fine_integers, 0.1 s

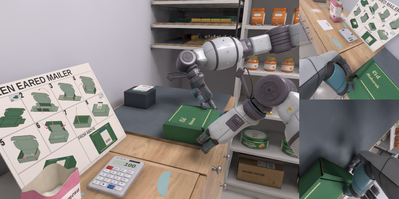R 654 -115 57, -51 77 -38, -38 -60 -71, 52, tips 21 21 153, 29 93 154, 6 94 155. L 601 119 61, 46 -62 -64, -42 -79 46, 32, tips 23 -32 153, 30 -84 155, 6 -85 155. Base. Camera 466 859 422, 40 -86 -31, -90 -43 1
65415,-11534,5660,-20512,1268,8259,5189,2098,2129,15336,2935,9327,15419,574,9388,15453,60088,11924,6068,23796,-3504,7944,3158,2303,-3226,15305,2962,-8388,15456,563,-8459,15479,0,0,0

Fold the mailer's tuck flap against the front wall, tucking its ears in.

65374,-11547,4809,-20644,1384,8391,3711,2955,3561,15178,2998,9490,15483,572,9362,15409,59957,11877,5311,24771,-2554,8909,1610,2165,-3912,15149,2958,-8353,15476,566,-8456,15483,7,-2,0
